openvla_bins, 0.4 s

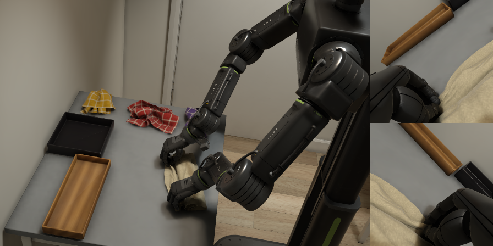R -48 139 1568, -13 80 58, -99 -4 -16, 0, tips 13 40 102, 17 48 105, 3 46 104, -11 43 102, -24 45 92. L -21 245 1444, -14 73 66, 98 4 17, 0, tips 12 -39 102, 18 -48 104, 4 -46 104, -10 -43 102, -23 -45 92. Base. Camera 1111, 11 -77 -63

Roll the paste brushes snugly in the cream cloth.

127 122 124 128 128 128 0 128 128 128 128 128 128 128 127 128 128 128 128 128 128 128 124 121 123 128 129 128 0 128 128 128 128 129 128 128 128 128 128 128 128 128 128 128 128 128 128
